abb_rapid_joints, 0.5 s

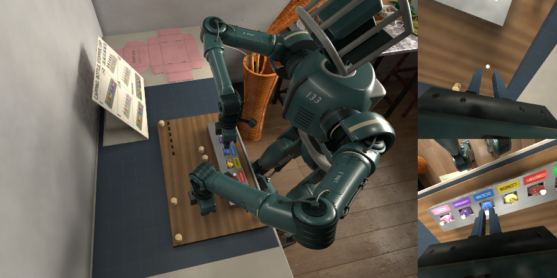R joints 105 20 -109 115 -83 71 -82, 349 -29 95, 0 0 -100, 11 99 0, 9. L joints 104 39 -118 96 -81 70 -123, 484 197 70, 0 0 -100, -8 100 0, 24. Torso joints 369. Base. Camera 551 572 914, -14 -61 -78, -98 22 0
T_ROB_R: MoveAbsJ [105.1,19.6,-109.2,115.4,-82.7,71.4,-81.6], vmax, fine, tool0;
T_ROB_R: g_MoveTo 9.3;
T_ROB_L: MoveAbsJ [104.3,39.1,-118.3,96.2,-80.5,69.8,-122.9], vmax, fine, tool0;
T_ROB_L: g_MoveTo 24.1;
Set_torso [369.3];
Set_base [0.0,0.0,0.0];

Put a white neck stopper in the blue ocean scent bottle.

T_ROB_R: MoveAbsJ [103.8,19.2,-110.3,115.3,-84.5,70.4,-81.0], vmax, fine, tool0;
T_ROB_R: g_MoveTo 24.3;
Set_base [-0.1,-0.1,0.0];
